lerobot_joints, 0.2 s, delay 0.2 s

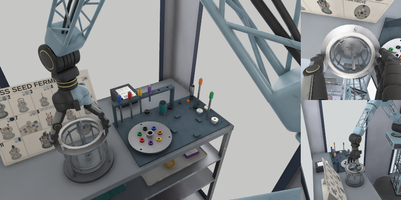R joints -35 41 8 100 -7 40 113, 577 452 186, 0 0 -100, 41 -91 0, 152, tips 0 -93 176, 30 90 178, 0 90 178, -30 90 178. Torso joints 647. Camera 2 285 690, 81 -12 -58, -16 -99 -1
{"j1.pos": -35.4, "j2.pos": 40.7, "j3.pos": 7.8, "j4.pos": 99.5, "j5.pos": -7.5, "j6.pos": 40.3, "j7.pos": 112.5, "grip.pos": 100, "thumb_x.pos": 0.0, "thumb_y.pos": -93.2, "thumb_z.pos": 175.8, "index_x.pos": 30.3, "index_y.pos": 90.3, "index_z.pos": 178.0, "middle_x.pos": 0.0, "middle_y.pos": 90.4, "middle_z.pos": 177.6, "ring_x.pos": -30.3, "ring_y.pos": 90.5, "ring_z.pos": 177.8, "t1.pos": 647.1}

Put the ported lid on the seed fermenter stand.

{"j1.pos": -35.3, "j2.pos": 39.2, "j3.pos": 7.9, "j4.pos": 99.4, "j5.pos": -7.1, "j6.pos": 41.9, "j7.pos": 112.2, "grip.pos": 100, "thumb_x.pos": 0.0, "thumb_y.pos": -93.3, "thumb_z.pos": 175.7, "index_x.pos": 30.3, "index_y.pos": 90.2, "index_z.pos": 178.1, "middle_x.pos": 0.0, "middle_y.pos": 90.3, "middle_z.pos": 177.7, "ring_x.pos": -30.3, "ring_y.pos": 90.4, "ring_z.pos": 177.9, "t1.pos": 647.1}
